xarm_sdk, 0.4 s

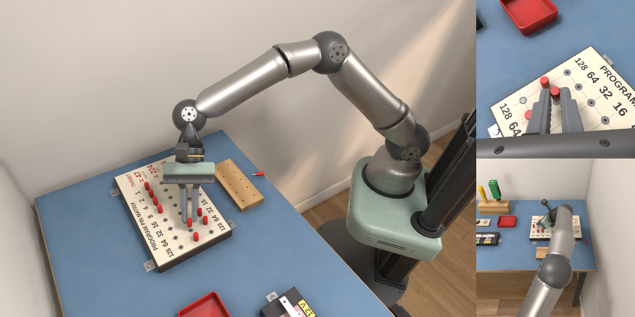R 519 456 889, -25 67 -70, 94 35 1, 10. Base. Camera 299 847 1499, 20 -69 -70, -95 -31 3
arm.set_servo_cartesian([519.1, 456.5, 889.2, 179.6, -45.3, 111.0])
arm.set_gripper_position(80)
base.move(0.0, 0.0, 0.0)

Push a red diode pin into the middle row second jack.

arm.set_servo_cartesian([517.9, 455.2, 879.2, 179.6, -45.3, 111.0])
arm.set_gripper_position(3)
base.move(-0.1, 0.1, 0.0)
